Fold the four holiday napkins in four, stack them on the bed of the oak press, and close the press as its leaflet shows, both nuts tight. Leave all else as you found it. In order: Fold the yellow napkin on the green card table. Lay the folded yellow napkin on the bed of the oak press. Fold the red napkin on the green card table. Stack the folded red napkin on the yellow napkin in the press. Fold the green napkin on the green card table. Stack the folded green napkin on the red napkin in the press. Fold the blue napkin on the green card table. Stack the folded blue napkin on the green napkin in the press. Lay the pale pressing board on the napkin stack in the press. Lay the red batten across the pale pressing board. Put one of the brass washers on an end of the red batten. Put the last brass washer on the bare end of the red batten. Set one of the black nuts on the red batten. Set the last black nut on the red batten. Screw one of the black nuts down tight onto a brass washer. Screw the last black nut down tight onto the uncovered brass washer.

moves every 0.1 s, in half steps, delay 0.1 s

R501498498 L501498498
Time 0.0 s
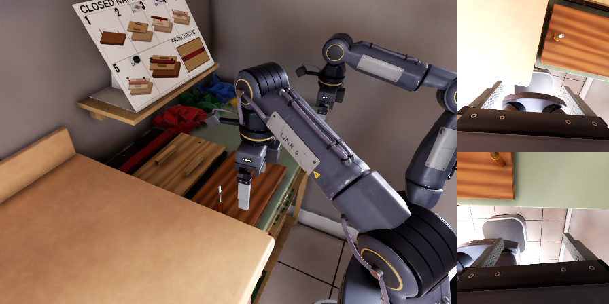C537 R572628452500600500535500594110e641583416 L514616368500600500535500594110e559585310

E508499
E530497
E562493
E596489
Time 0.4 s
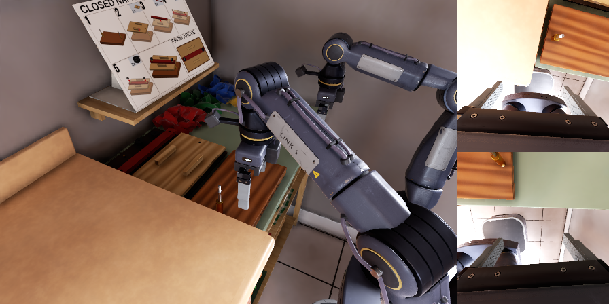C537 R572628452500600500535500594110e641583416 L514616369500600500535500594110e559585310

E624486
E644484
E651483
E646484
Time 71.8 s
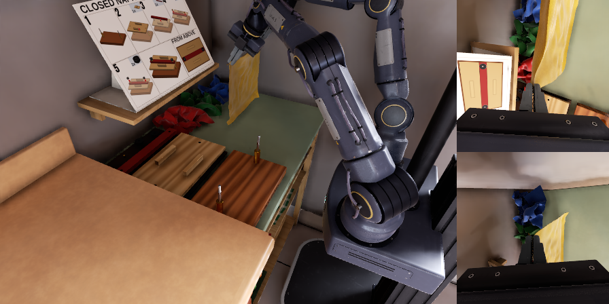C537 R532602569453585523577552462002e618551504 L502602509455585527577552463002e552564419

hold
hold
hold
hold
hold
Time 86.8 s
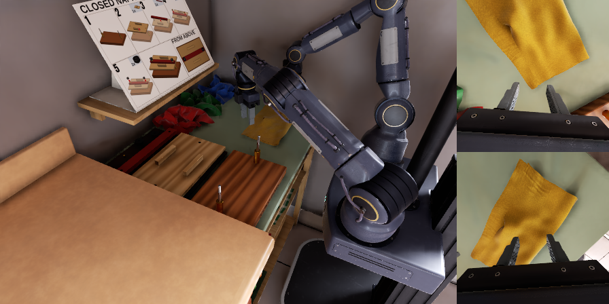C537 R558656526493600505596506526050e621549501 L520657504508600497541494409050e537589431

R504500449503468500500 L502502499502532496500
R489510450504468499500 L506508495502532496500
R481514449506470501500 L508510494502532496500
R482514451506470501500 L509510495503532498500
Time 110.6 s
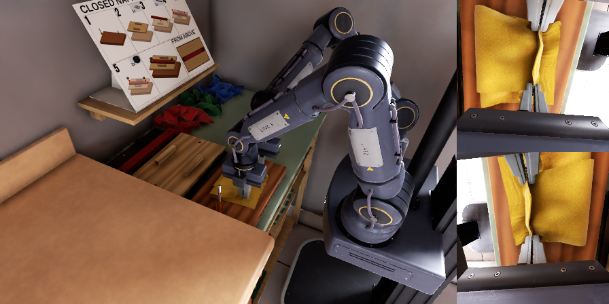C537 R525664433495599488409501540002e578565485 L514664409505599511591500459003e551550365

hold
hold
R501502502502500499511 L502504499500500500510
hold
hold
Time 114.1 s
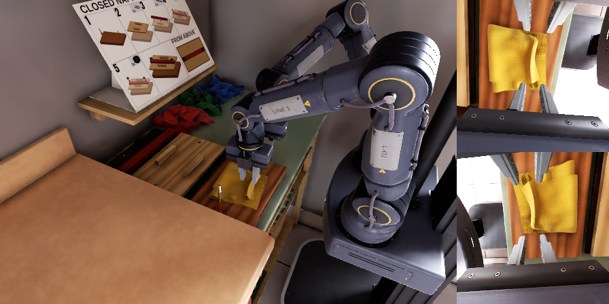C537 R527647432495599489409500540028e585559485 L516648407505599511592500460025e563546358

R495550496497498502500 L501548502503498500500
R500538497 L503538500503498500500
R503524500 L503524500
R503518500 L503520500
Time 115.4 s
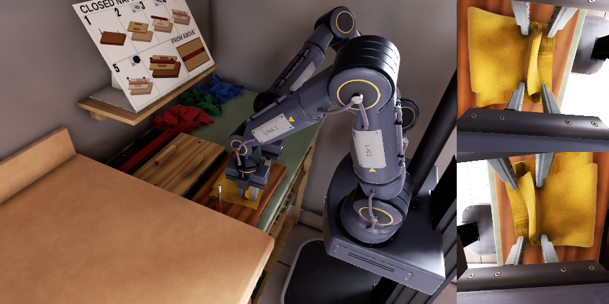C537 R526663431494599487408500539030e578564484 L516663408506599514592500462030e553549363

hold
hold
hold
R501498502500500500492 L501498502500500500494
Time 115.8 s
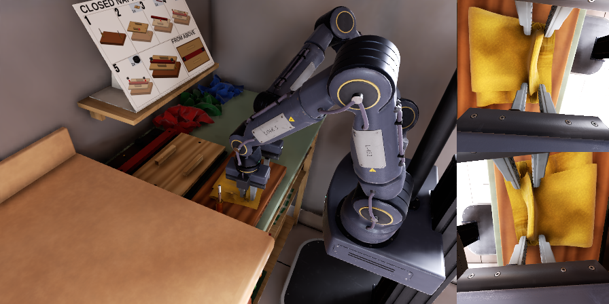C537 R526663431494599487408500539022e578564484 L516663408506599514592500462020e553549363

hold
hold
R502500499
hold
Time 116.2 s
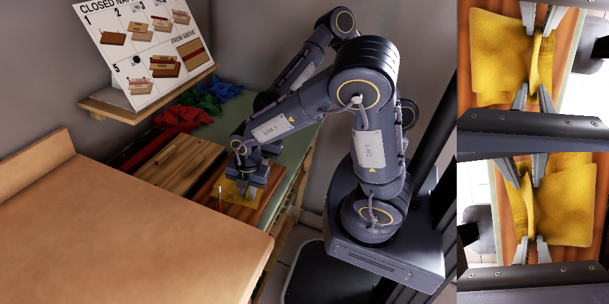C537 R526663431494599487408500539014e578564484 L516663408506599514592500462017e553549363

hold
R503498500500500500495 L502500499500500500494
hold
R503498500500500500495
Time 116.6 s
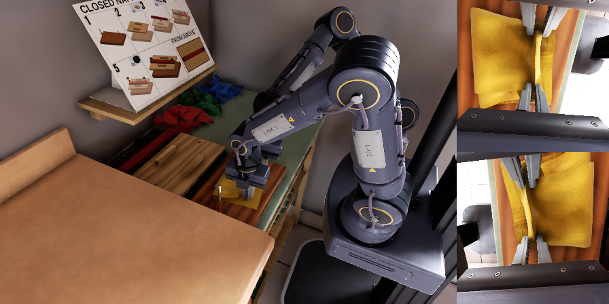C537 R526663431494599487408500539014e578564484 L516663408506599514592500462007e553549363

L503498500
hold
hold
R501498502500500500495 L503500500500500500495
hold
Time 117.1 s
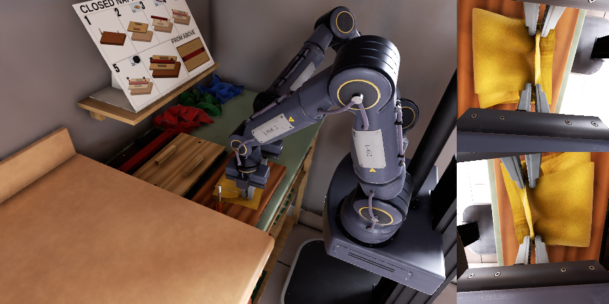C537 R526663431494599487408500539008e578564484 L516663408506599514592500462007e553549363

hold
R502500499
hold
hold
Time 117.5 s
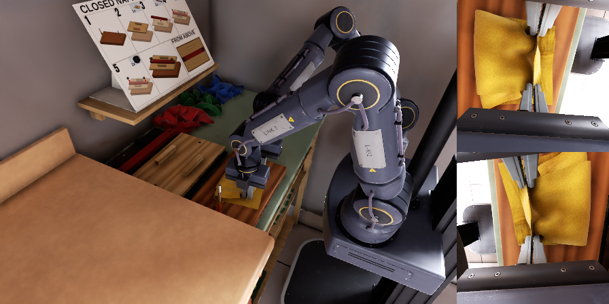C537 R526663431494599487408500539002e578564484 L516663408506599514592499462003e553549363

hold
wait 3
R501482502 L498480501498502501500
R500464503498502501500 L495464504
R500456503 L496456505501504502500
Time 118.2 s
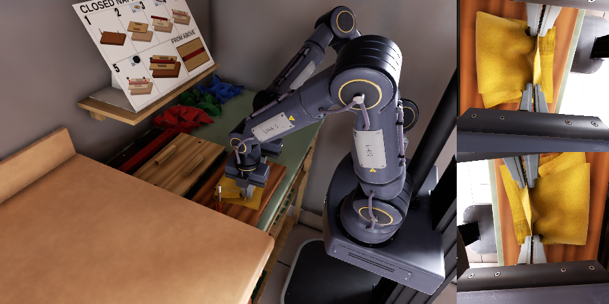C537 R525661431494599487408500539002e579564484 L515661408506599513592499461003e554549363

R498454504500502503500 L495454506501504502500
R489446506501502504500 L486444508501504504500
R482434509503504508500 L479434512503504508500
R477428513505504509500 L475428514505504509500
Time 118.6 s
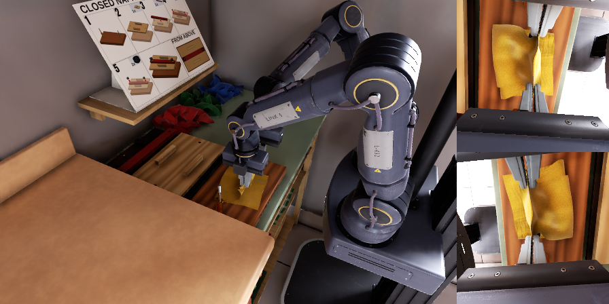C537 R523650432491599487409498541002e583560485 L513650409504599514591502458003e559547360

R478428514505504509500 L475430514505504509500
R478426514505504509500 L474426515505504509500
R477426513505504509500 L474428515505504509500
R477428513505504509500 L474428515503504510500
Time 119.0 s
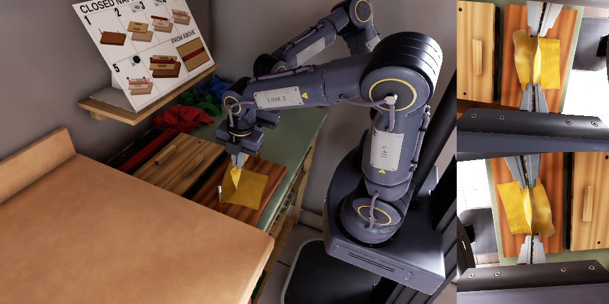C537 R518635435485598490410490543002e588556485 L507635412498598517589509456003e564546357

R475430514505504509500 L472428516503504510500
R474436515505504509500 L469434516505502509500
R468440517506502511500 L467440516506502511500
R463442518506500511500 L466442519506500511500
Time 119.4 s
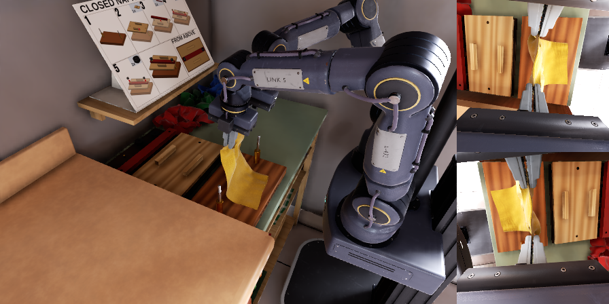C537 R512621438478597494412483545002e591554483 L501621416492598520588517455003e565546356

R465442517505500509500 L466442519505500509500
R465442517505500509500e490506497 L465442520505500509500
R466444519505500509500 L466446519505500509500
R465444520505500509500 L466444519506500511500
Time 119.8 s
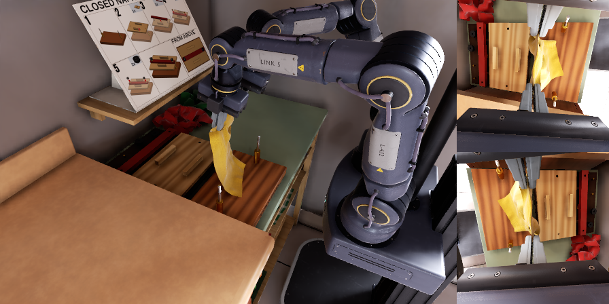C537 R504609441472596497414476544002e590555482 L493609419486596524586524455003e564546358

R466446519504500512500 L463446518506500511500
R462462519504500512500 L460462521505500509500
R456480524506500511500 L457480523505500509500
R451490525505500509500 L452488527506500511500
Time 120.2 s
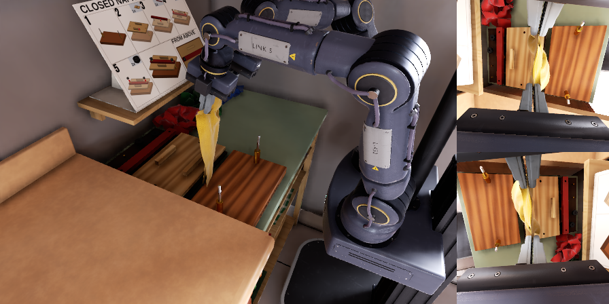C537 R496600446465594500416468543002e587556480 L484600423479594527584531456003e561546361

R451488525506500511500 L451488525504500512500
R453486524506500511500 L453488524504500512500
R457488523504500512500 L457488523506500511500
R474492515 L474492515
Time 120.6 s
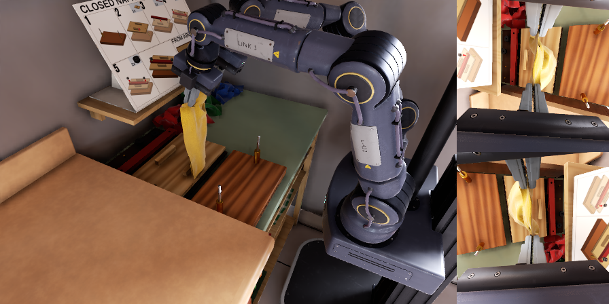C537 R485598451459591504418461542002e582559477 L474598429472591530582539457003e555548365

hold
hold
hold
L503498500
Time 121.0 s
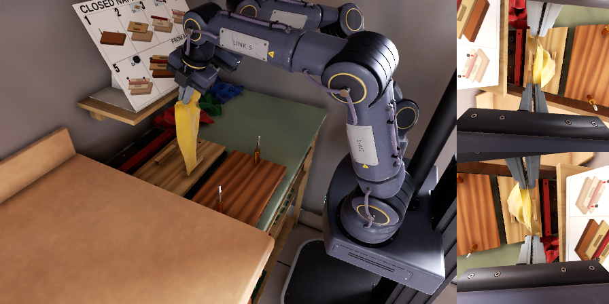C537 R483597452456590504419459542002e580560477 L471597430471590531581541458003e553549367

hold
hold
hold
hold
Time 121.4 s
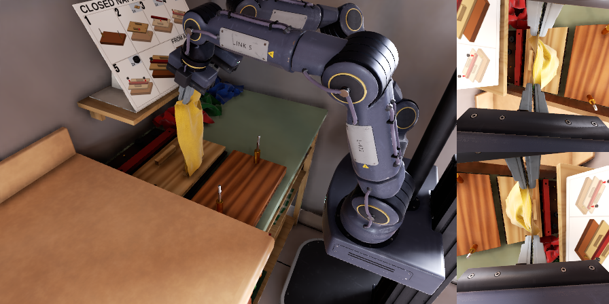C537 R483597452457590504419459542002e580560477 L471597430471590531581541458003e553549367

hold
hold
hold
hold
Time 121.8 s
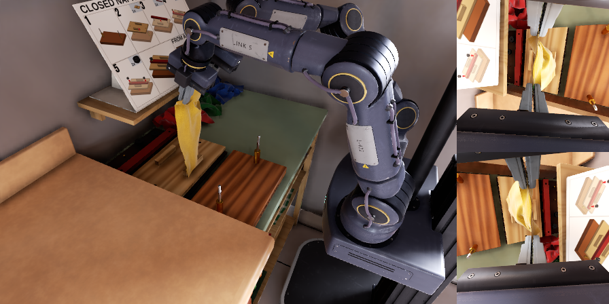C537 R483597452457590504419459542002e580560477 L471597430471591531581541458003e553549367

hold
hold
hold
hold
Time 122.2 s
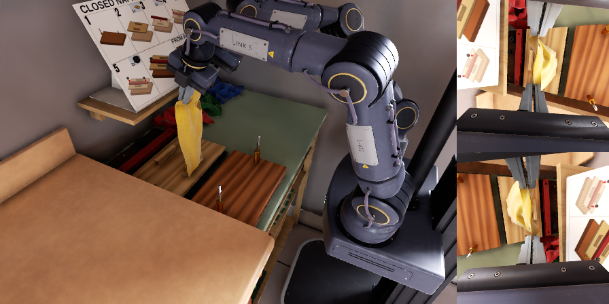C537 R483597452457590504419459542002e580560477 L471597430471591531581541458003e553549367

hold
hold
hold
R515506493500502497500 L515506493499500498500
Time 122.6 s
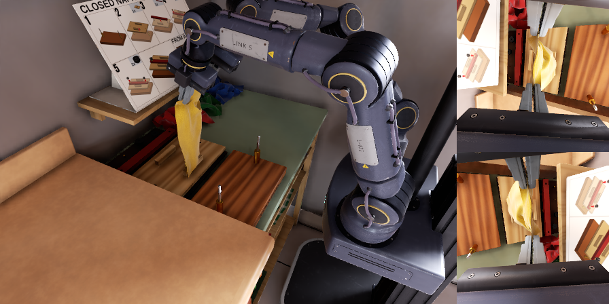C537 R483597452457590504419459542002e580560477 L471597430471591531581541458003e553549367

R526514488498502494500 L529514488496500495500
R533516484497500492500 L533516484496500495500
R536518485495500491500 L535516483497500492500
R546520477495500491500 L546518477495500491500
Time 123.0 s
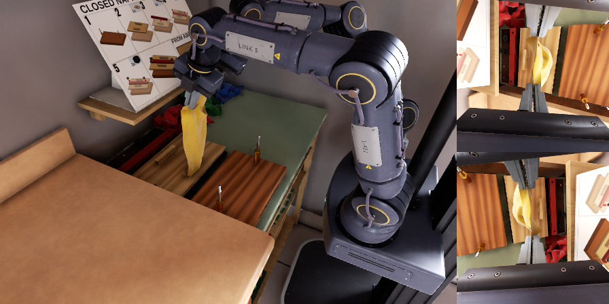C537 R488600449460592503418463543002e582559478 L476600427474592529582537457003e555548365

R556520472495500491500 L556520472495500491500
R562520469495500491500 L564520471495500491500
R561520471494500489500 L564520471494500489500
R561522471494500489500 L562522472494500489500
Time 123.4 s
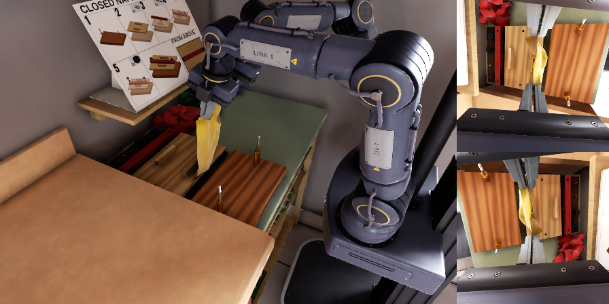C537 R499605444467594500416470544002e587556480 L487605422480594526585530456003e561546360

R562522472494500489500 L561522471494500489500
R558530473495500491500 L556530472495500491500
R552540475495500491500 L552540475495500491500
R547546476495500491500 L547544479495500491500
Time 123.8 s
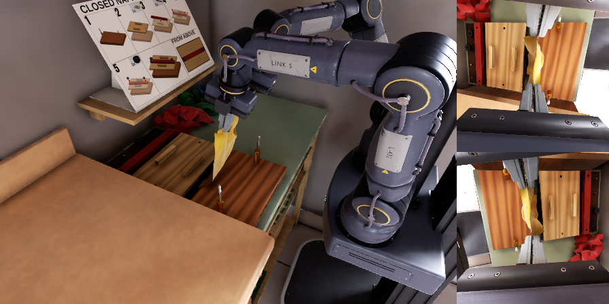C537 R511611438473596497414478545002e592553481 L499611415487596523586523455003e568545355

R547546479495500491500 L547546479495500491500
R547546479495500491500 L547546476495500491500
R547544479495500491500 L546546477497500492500
R547546479497500492500 L546546477497500492500
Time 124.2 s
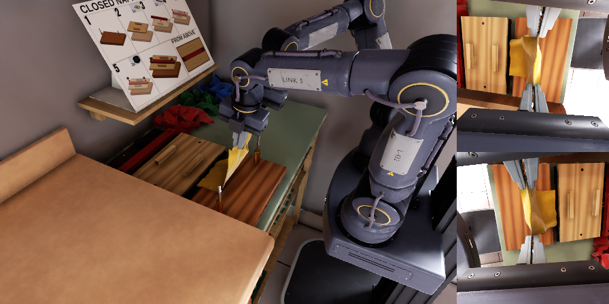C537 R520621433480598494412485546002e595552482 L509621411493598520588515454003e572545352

R548546478497500492500e501502507 L548546478495500491500
R547544476495500491500 L548544478495500491500
R548546478495500491500 L547544479494500492500
R548546478494500492500 L546546477494500492500
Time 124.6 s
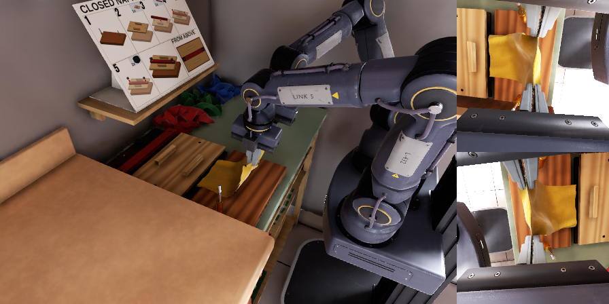C537 R530631428486599491412492546002e595552483 L518631406499599517589509454003e575545349

R546544477494500492500 L546544477497500492500
R547546476495500491500 L548546478497500492500
R544542479497498492500 L544542479497500492500
R529526488 L527526486
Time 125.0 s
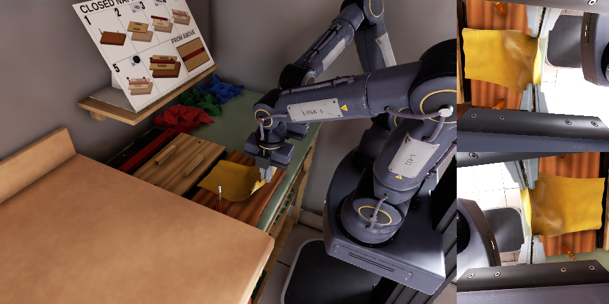C537 R539641423492599488411498547002e594552483 L528641401505599514589502454003e577545348

R512508496499500498500 L512508496
R503498500 L503498500499500498500
hold
hold
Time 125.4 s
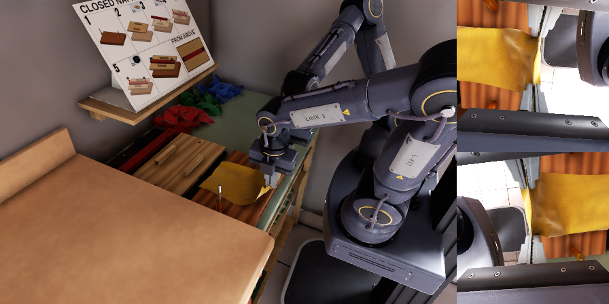C537 R542643422493599487411500546002e594553482 L530643400507599513589500454003e577545348

hold
R516498495 L516498495
R529498488 L530498490
R536498485 L538498483
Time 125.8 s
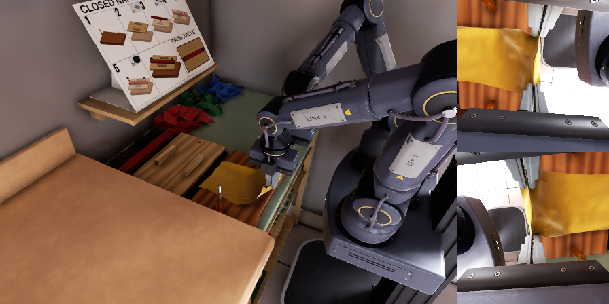C537 R543643421493599487411500546002e594552482 L532643399507599513589500454003e578545348

R530498490499500498500 L532498486
R502498503 L503498500499500498500
R472498516498500497500 L472496516498500497500
R456498524496500495500 L457496526496500495500
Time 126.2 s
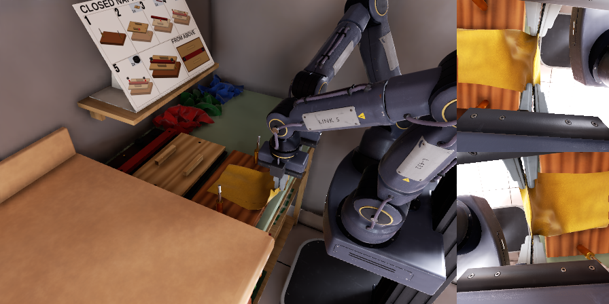C537 R546643420494599487411501546002e596551482 L535643398507599513589500454003e582546345

R456498524496500495500 L456496524498500494500
R457496523 L457496523
R457498523499500496500 L459498522498500497500
R462504522497500492500 L462506522495500494500
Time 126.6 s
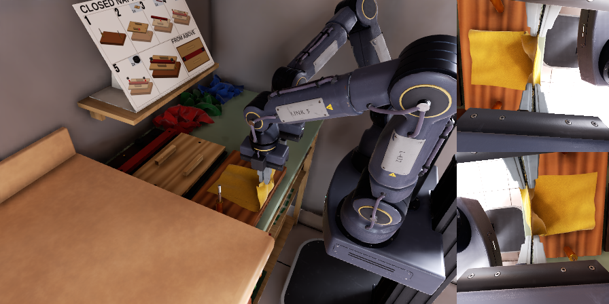C537 R536643425497599485411504546002e591555484 L525643403511599511589496454003e572545351

R466514521494500489500 L466512521494500489500
R468516517493500488500 L468516520495500486500e443510547
R469516516492500486500 L468516517495500486500
R469516519493500485500 L468516517492500486500
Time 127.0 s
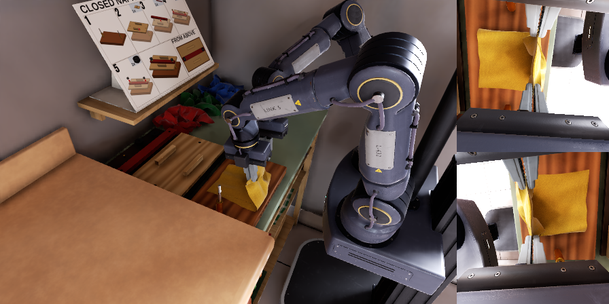C537 R529645429505598480412514546002e584560487 L517645407519598507588486454003e560547360

R468518520495500486500 L468516517492500486500
R469516519493500488500 L469516519493500488500
R471516518493500488500 L471518518495500486500
R474520515493500488500 L474520515495500486500
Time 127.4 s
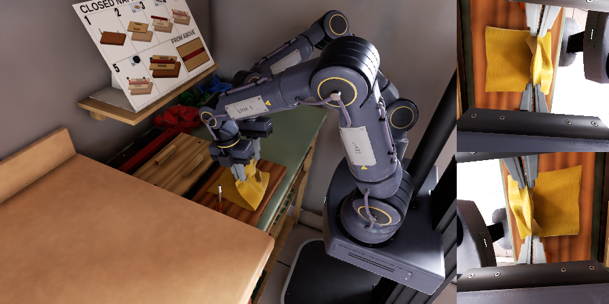C537 R521649433515596475414525545002e576568488 L510649411529596502586475456003e548551369

R479524512495500486500 L478522514493500488500
R481526512495500486500 L480524513493500488500
R480526513493500488500 L481526512493500488500
R480526513493500488500 L480526510493500488500
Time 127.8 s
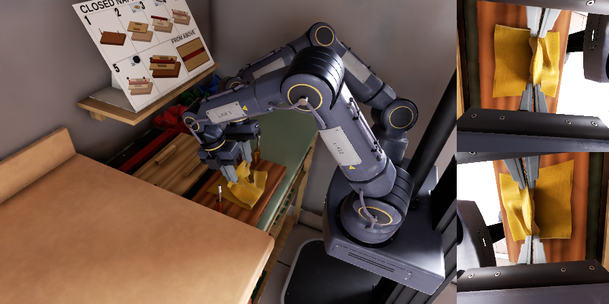C537 R516654436525593471417536543002e569576488 L505654414538592497583465457003e538558376

R480524513492500486500 L480524513493500488500
R481524512493500488500 L480524513495500486500
R481524512494500489500 L481524512495500486500
R489516506497500492500 L491514507
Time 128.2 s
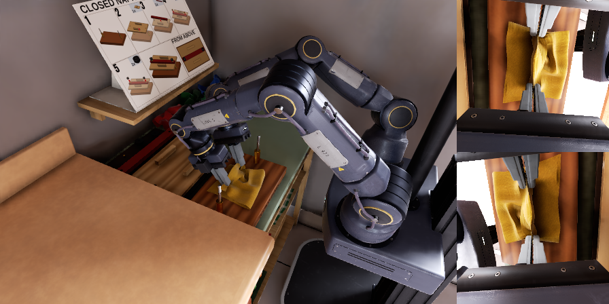C537 R511660439533588466421546541002e562586488 L500660416547588493579454459003e529566383

hold
hold
R503498500
hold
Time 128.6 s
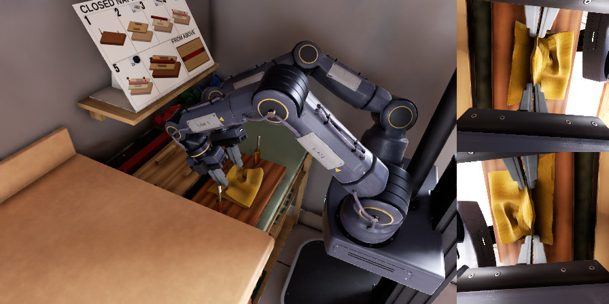C537 R510661439536587465422548541002e560590487 L499661417549587492578453459003e527569385

hold
R503502500500500500512 L503502500500500500511
R503504500500500500526 L503504500500500500525
R506502498 L506502498
R510496497500500500536 L509496495500500500537
R514490495 L514492495
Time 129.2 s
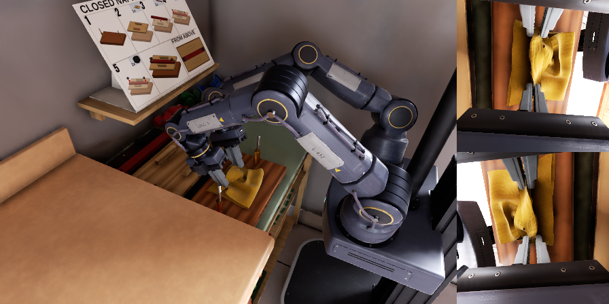C537 R511662439536587466422548541018e560590487 L499662417549587492578452459003e527569385

R514494495 L514492495
R512496496 L510492497
R510494497 L509494495
R508494497 L508494497
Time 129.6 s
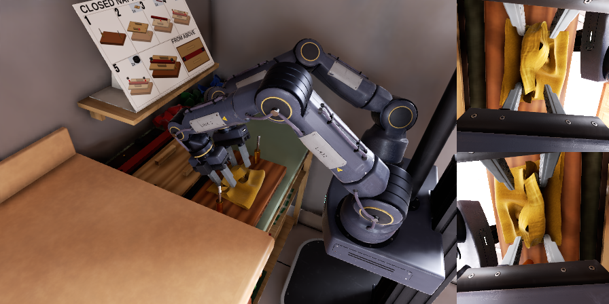C537 R513661438536587466422548541040e561588488 L501660416549587492578452459040e528567383

R508494497 L508496497
hold
R504496499
hold
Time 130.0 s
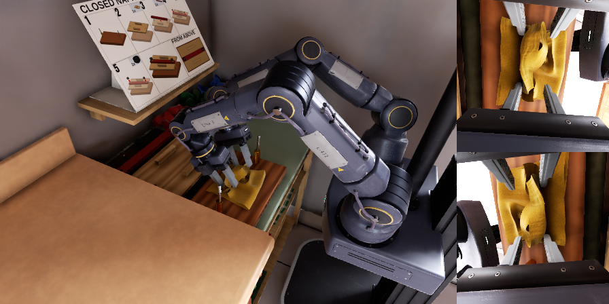C537 R514660437536587466422548541040e562587488 L502660415549587492578452459040e529566383

hold
R501502502503500508500 L501500502503500508500
R500504503507500515500 L501502502507500515500
R500504503509500518500 L501502502508500517500
R498504501509500518490 L498502501508500517490
